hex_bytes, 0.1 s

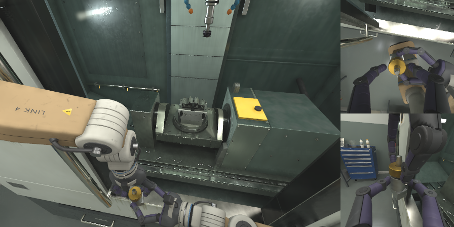R -106 523 192, -93 17 31, 32 0 95, 28, tips 0 -21 145, 0 24 146. L -110 485 194, 0 100 0, 100 0 3, 48, tips 0 32 146, 0 -32 147. Base. Head -15 40. Camera 1627, 0 64 77, 100 0 0

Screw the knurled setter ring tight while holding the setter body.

7FE7FC8067C1804800E588008008008008008007F97FF7FD80080255E9DA800800800800800800800800800800800
